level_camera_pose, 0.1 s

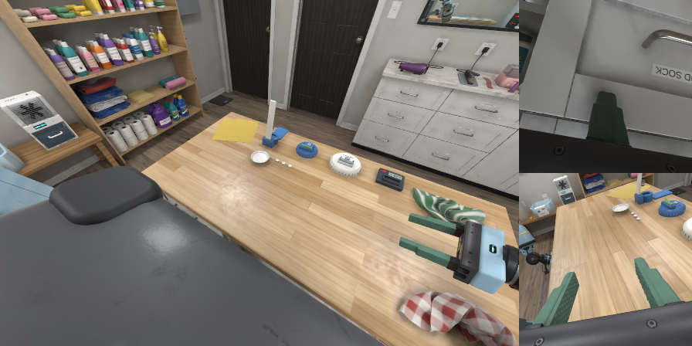R 331 376 180, -70 34 63, 68 2 74, 68. L -241 785 321, 43 57 70, -85 -1 53, 0. Base. Head 32 47. Camera 1393, 0 73 68, 100 0 0
R583594295430534563568502574068 L440696330543557570415499553000 B500500500 E500500

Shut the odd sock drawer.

L440696331544556570415500553000
